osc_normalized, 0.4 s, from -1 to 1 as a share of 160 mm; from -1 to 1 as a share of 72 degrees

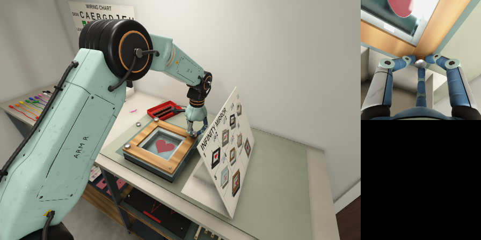R 426 -361 937, -1 0 -100, 82 -57 0, 26, tips 0 -21 146, 17 10 145, -17 12 146. Base. Camera -141 -247 1445, 79 -7 -61, -7 -100 3

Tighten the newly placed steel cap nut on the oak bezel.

[-0.003, -0.005, -0.003, 0.003, -0.001, 0.669, 0.66, 0.000, 0.000, 0.000, 0.002, 0.008, 0.001, 0.006, -0.002, -0.006, 0.000, 0.000, 0.000]
